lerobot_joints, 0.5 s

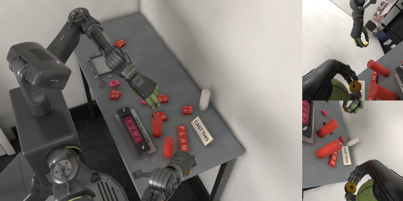R joints 106 94 -96 133 84 -47 -13, 407 -298 125, 40 -9 -91, 62 76 19, 21, tips 14 29 124, 23 66 125, 5 65 124, -10 43 56, -22 42 51. L joints 107 43 -94 128 68 -37 24, 407 -19 178, 39 -25 -89, -21 91 -35, 21, tips 16 -30 124, 25 -66 125, 6 -65 124, -10 -43 56, -22 -42 51. Torso joints 293. Base. Camera 78 -719 1116, 27 59 -76, 91 -42 0
{"right_j1.pos": 105.6, "right_j2.pos": 94.2, "right_j3.pos": -96.0, "right_j4.pos": 133.2, "right_j5.pos": 84.4, "right_j6.pos": -46.6, "right_j7.pos": -13.3, "right_grip.pos": 22, "right_thumb_x.pos": 14.1, "right_thumb_y.pos": 29.3, "right_thumb_z.pos": 123.6, "right_index_x.pos": 22.9, "right_index_y.pos": 65.6, "right_index_z.pos": 124.5, "right_middle_x.pos": 5.4, "right_middle_y.pos": 65.3, "right_middle_z.pos": 124.4, "right_ring_x.pos": -10.2, "right_ring_y.pos": 43.2, "right_ring_z.pos": 55.6, "right_little_x.pos": -21.8, "right_little_y.pos": 41.5, "right_little_z.pos": 50.7, "left_j1.pos": 107.1, "left_j2.pos": 43.1, "left_j3.pos": -93.9, "left_j4.pos": 128.2, "left_j5.pos": 67.5, "left_j6.pos": -36.7, "left_j7.pos": 23.6, "left_grip.pos": 22, "left_thumb_x.pos": 16.4, "left_thumb_y.pos": -29.8, "left_thumb_z.pos": 123.7, "left_index_x.pos": 24.7, "left_index_y.pos": -65.6, "left_index_z.pos": 125.3, "left_middle_x.pos": 6.4, "left_middle_y.pos": -65.4, "left_middle_z.pos": 124.4, "left_ring_x.pos": -10.0, "left_ring_y.pos": -43.1, "left_ring_z.pos": 55.8, "left_little_x.pos": -22.0, "left_little_y.pos": -42.0, "left_little_z.pos": 50.9, "t1.pos": 293.0, "forward.pos": 0.0, "left.pos": 0.0, "turn_left.pos": 0.0}

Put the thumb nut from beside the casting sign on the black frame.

{"right_j1.pos": 105.8, "right_j2.pos": 90.2, "right_j3.pos": -94.0, "right_j4.pos": 130.2, "right_j5.pos": 100.7, "right_j6.pos": -50.9, "right_j7.pos": -40.1, "right_grip.pos": 7, "right_thumb_x.pos": 16.6, "right_thumb_y.pos": 57.5, "right_thumb_z.pos": 112.6, "right_index_x.pos": 20.9, "right_index_y.pos": 49.7, "right_index_z.pos": 118.7, "right_middle_x.pos": 6.0, "right_middle_y.pos": 51.2, "right_middle_z.pos": 118.5, "right_ring_x.pos": -10.3, "right_ring_y.pos": 43.5, "right_ring_z.pos": 55.4, "right_little_x.pos": -21.2, "right_little_y.pos": 41.0, "right_little_z.pos": 51.5, "left_j1.pos": 109.5, "left_j2.pos": 58.0, "left_j3.pos": -94.6, "left_j4.pos": 131.5, "left_j5.pos": 106.9, "left_j6.pos": -48.1, "left_j7.pos": -14.9, "left_grip.pos": 6, "left_thumb_x.pos": 19.7, "left_thumb_y.pos": -58.2, "left_thumb_z.pos": 112.5, "left_index_x.pos": 21.7, "left_index_y.pos": -49.4, "left_index_z.pos": 120.1, "left_middle_x.pos": 6.0, "left_middle_y.pos": -51.5, "left_middle_z.pos": 118.6, "left_ring_x.pos": -10.2, "left_ring_y.pos": -43.4, "left_ring_z.pos": 55.7, "left_little_x.pos": -21.6, "left_little_y.pos": -42.0, "left_little_z.pos": 50.8, "t1.pos": 293.6, "forward.pos": -0.1, "left.pos": 0.0, "turn_left.pos": 0.0}
